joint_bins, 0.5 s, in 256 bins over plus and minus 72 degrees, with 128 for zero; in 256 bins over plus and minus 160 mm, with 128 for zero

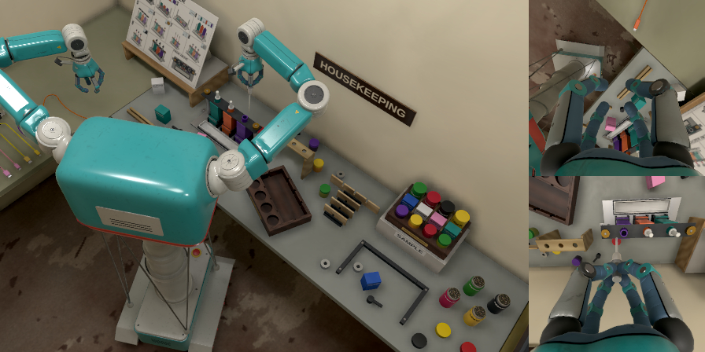R joints 98 63 -66 98 109 -103 46, 452 -233 339, 0 0 -100, 97 22 0, 5, tips 0 -9 122, 9 0 122, 0 9 123, -9 0 123. L joints 103 88 -88 122 -69 85 106, 369 322 270, -1 -1 -100, 60 80 -1, 35, tips 0 24 123, 24 0 123, 0 -24 123, -24 0 123. Torso joints 428. Base. Camera -728 -468 1545, 55 8 -83, 19 -98 4

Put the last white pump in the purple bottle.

123 122 126 129 122 134 128 0 128 128 128 128 128 128 128 128 128 128 128 128 128 128 128 128 128 128 128 70 128 128 128 128 128 128 128 128 128 128 128 128 128 128 128 128
